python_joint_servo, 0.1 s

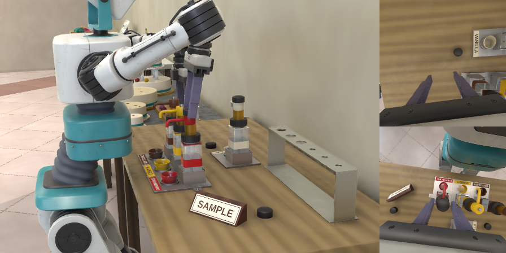R joints 123 39 -101 121 -53 88 78, 298 -130 1035, -17 0 -98, 1 100 0, 53. L joints 93 64 -86 124 95 -95 -112, 370 259 943, 1 0 -100, 12 -99 0, 69. Torso joints 340. Base. Camera -25 -1520 1364, 22 94 -25, 97 -23 -3
right.servo_j([2.155, 0.679, -1.770, 2.104, -0.922, 1.536, 1.364])
right.gripper.move(0.053)
left.servo_j([1.620, 1.108, -1.493, 2.165, 1.651, -1.659, -1.960])
left.gripper.move(0.069)
torso.move(0.340)
base.move(0.000, 0.000, 0.000)

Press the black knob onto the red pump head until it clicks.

right.servo_j([2.187, 0.683, -1.755, 2.128, -0.931, 1.534, 1.390])
left.servo_j([1.619, 1.109, -1.494, 2.167, 1.650, -1.658, -1.959])
